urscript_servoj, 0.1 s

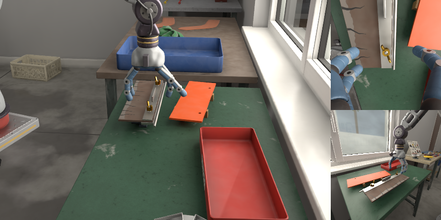R joints 57 24 116 0 39 16, 562 -407 105, 0 0 -100, 29 -96 0, 92, tips 18 -54 147, 18 54 146, -18 103 129, -18 -54 146. Torso joints 350. Base. Camera -381 -846 532, 84 35 -42, 38 -92 0
servoj([1.0033, 0.4250, 2.0253, 0.0013, 0.6860, 0.2709])
rq_move(68)
set_thumb([0.018, -0.054, 0.147])
set_index([0.018, 0.054, 0.146])
set_middle([-0.018, 0.103, 0.129])
set_ring([-0.018, -0.054, 0.146])
set_torso([0.350])
set_base([0.000, 0.000, 0.0000])

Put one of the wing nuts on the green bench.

servoj([1.0046, 0.4442, 2.0355, 0.0025, 0.6567, 0.0986])
rq_move(63)
set_thumb([0.018, -0.060, 0.147])
set_index([0.018, 0.050, 0.146])
set_middle([-0.018, 0.071, 0.147])
set_ring([-0.018, -0.050, 0.146])
set_base([0.000, 0.000, 0.0001])
